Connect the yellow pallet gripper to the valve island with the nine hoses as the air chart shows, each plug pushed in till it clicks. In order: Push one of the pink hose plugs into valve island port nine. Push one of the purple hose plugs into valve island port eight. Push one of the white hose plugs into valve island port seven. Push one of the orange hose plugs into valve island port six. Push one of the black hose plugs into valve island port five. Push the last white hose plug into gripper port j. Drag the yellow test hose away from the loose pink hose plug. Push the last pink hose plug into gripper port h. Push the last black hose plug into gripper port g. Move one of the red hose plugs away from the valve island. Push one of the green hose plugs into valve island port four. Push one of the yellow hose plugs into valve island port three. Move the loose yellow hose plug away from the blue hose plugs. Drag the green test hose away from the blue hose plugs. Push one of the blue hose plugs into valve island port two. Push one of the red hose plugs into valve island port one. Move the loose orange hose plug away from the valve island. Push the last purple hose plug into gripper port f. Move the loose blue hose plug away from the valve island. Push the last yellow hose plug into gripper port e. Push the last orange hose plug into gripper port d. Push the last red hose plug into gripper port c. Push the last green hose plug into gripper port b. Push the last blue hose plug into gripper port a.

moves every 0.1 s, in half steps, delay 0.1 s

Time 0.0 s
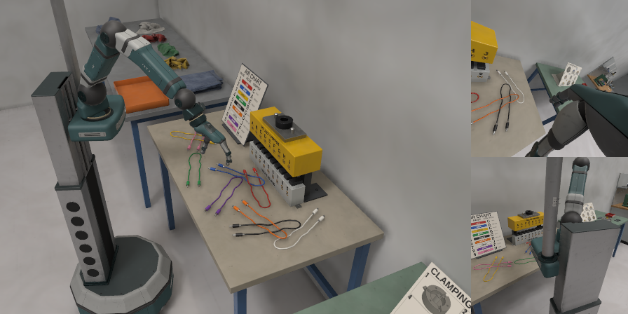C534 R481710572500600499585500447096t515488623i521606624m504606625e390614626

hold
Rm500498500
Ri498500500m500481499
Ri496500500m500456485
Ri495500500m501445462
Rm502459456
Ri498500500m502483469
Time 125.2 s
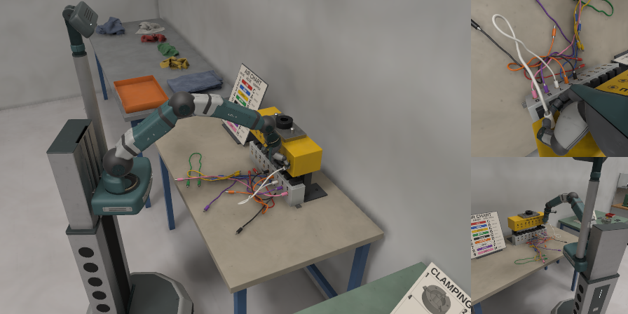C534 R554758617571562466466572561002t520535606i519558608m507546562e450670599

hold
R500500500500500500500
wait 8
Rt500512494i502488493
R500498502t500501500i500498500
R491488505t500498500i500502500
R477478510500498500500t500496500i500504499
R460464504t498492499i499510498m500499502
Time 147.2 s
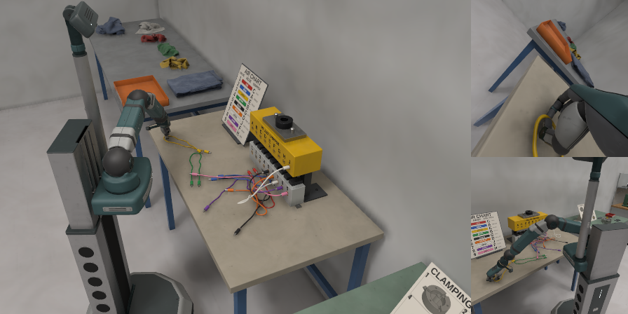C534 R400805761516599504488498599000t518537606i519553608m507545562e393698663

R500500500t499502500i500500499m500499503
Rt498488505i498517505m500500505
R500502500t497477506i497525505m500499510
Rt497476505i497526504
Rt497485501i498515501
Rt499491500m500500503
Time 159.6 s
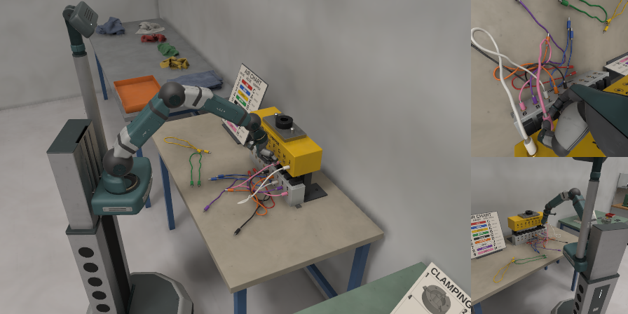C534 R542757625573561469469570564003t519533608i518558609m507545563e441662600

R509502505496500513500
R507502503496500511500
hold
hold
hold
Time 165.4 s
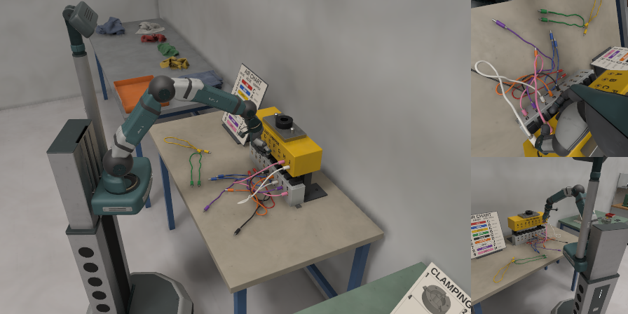C534 R532744620560568458479563575015t518526607i517568608m506544574e432654597

R457522418536596500500
R459530417536596500500
R461536417538594500500
R458538415538596498500
R458538415540594496500
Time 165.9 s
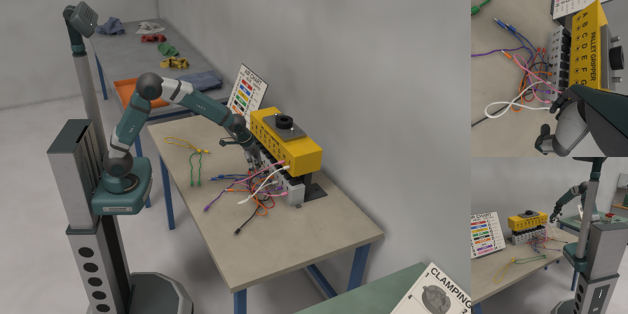C534 R518751597513587452557533575015t517526607i517568608m506544574e423647586

R458544415540594494500
R456552414539592492500
R456564414539592492500
R456580414541590490500
R459594419537584488500
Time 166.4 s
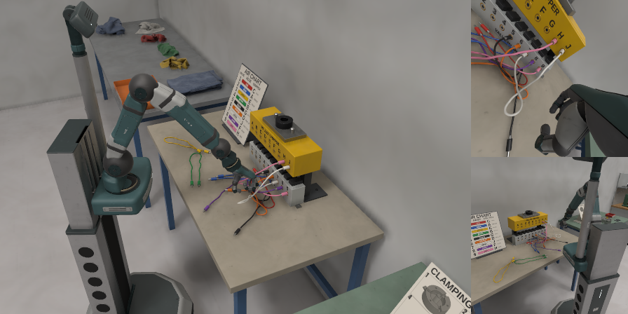C534 R505766577492599488599510511015t517526607i517568608m506544574e422647579

R463600431531570489500
R469592446525554490500
R478572461517538493500
R486548474510524496500
R494524485504512497500
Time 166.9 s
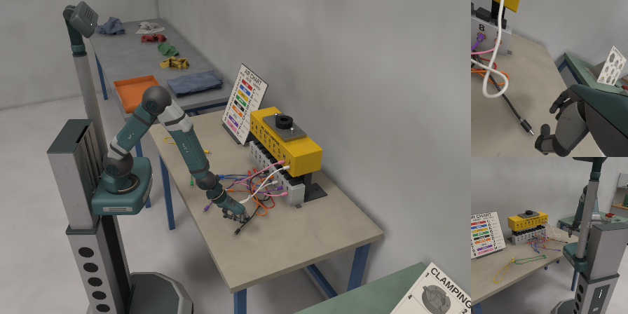C534 R498788564501599515592505462015t517526607i517568608m506544574e435655571

hold
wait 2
R500500498
hold
R500500500
R502500500
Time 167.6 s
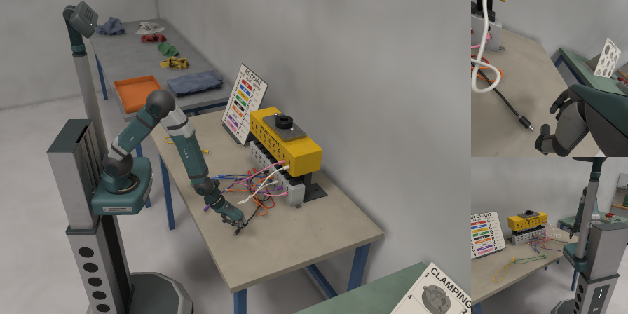C534 R497790563502599516591505459015t517526607i517568608m506544574e436655570

hold
R500500500500500500500
hold
R500502502
R506518511500496498500
R510540527499492496500
R513558534499490494500
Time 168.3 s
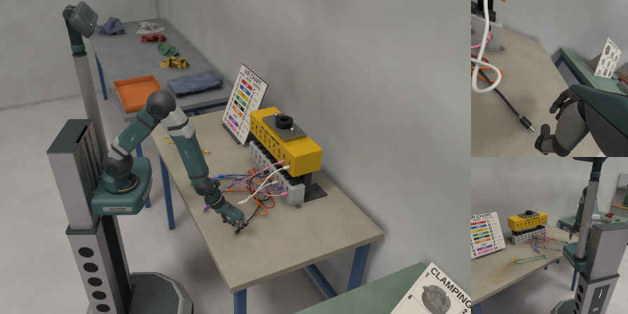C534 R498792564503599515592504460015t517526607i517568608m506544574e440659571

R514566536499492494500
R508560527499494496500
R504546514
R501526504500500498500
R500510502500500498500
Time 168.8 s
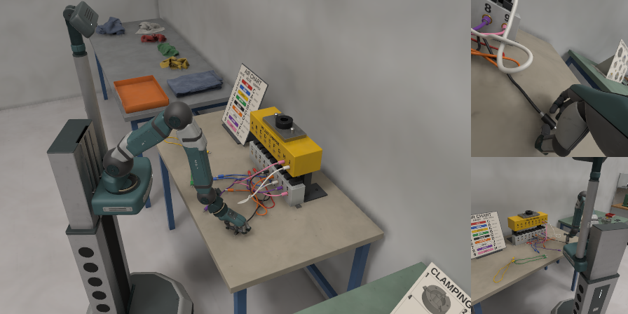C534 R501807571505599515594501466015t517526607i517568608m506544574e451670572

hold
hold
Rt500503500i500496500
Rt500505500i500495500
Ri501495500
Ri501495500
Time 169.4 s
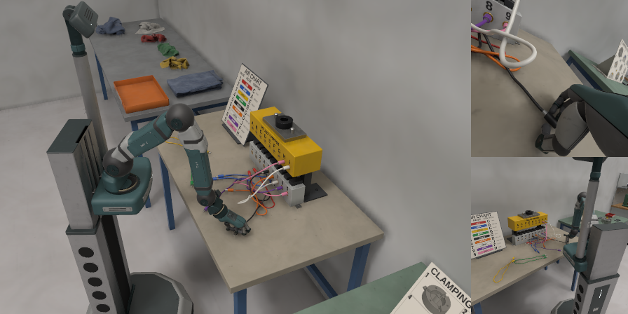C534 R501807571506599515594500466010t517529606i517565608m506544574e451670572

hold
Rt500502500
Rt500502500
hold
Rt500502498i500495498m500500499
